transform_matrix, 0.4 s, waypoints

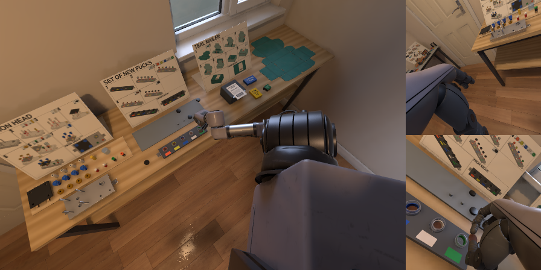R 307 -516 45, 0 0 -100, 76 -65 0, 5, tips 15 32 108, 22 59 110, 5 44 64, -12 43 57, -28 39 52. L 320 310 187, 0 0 -100, -100 0 0, 96, tips 15 12 123, 26 -105 124, 5 -106 125, -16 -106 122, -40 -102 103. Base. Camera 176 -61 865, 11 -43 -89, -97 -25 0
right matrix: 0.647 0.762 0.000 0.307 0.762 -0.647 0.002 -0.516 0.001 -0.002 -1.000 0.045; gripper: 0.005; thumb: 0.015 0.032 0.108; index: 0.022 0.059 0.110; middle: 0.005 0.044 0.064; ring: -0.012 0.043 0.057; little: -0.028 0.039 0.052
left matrix: 0.001 -1.000 0.000 0.320 -1.000 -0.001 0.000 0.310 0.000 0.000 -1.000 0.187; gripper: 0.096; thumb: 0.015 0.012 0.123; index: 0.026 -0.105 0.124; middle: 0.005 -0.106 0.125; ring: -0.016 -0.106 0.122; little: -0.040 -0.102 0.103
base: 0.000 0.000 0.000

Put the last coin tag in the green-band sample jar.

right matrix: 0.642 0.767 0.003 0.314 0.767 -0.642 0.006 -0.509 0.007 -0.002 -1.000 0.026; gripper: 0.000; thumb: 0.017 0.036 0.107; index: 0.022 0.054 0.108; little: -0.027 0.039 0.053
